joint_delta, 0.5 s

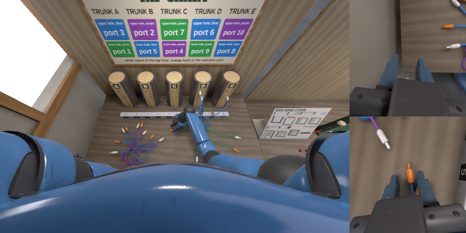R joints -18 9 81 29 -90 -90, 438 12 911, -15 47 -87, 95 30 0, 35. L joints 87 -6 130 30 -106 -90, 205 549 1092, 50 22 -84, -19 -92 -35, 35. Torso joints 831. Base. Head 0 62. Camera 95 0 1738, 47 0 -88, 0 -100 0

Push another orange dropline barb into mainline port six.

R492504424499574475491 B500500500
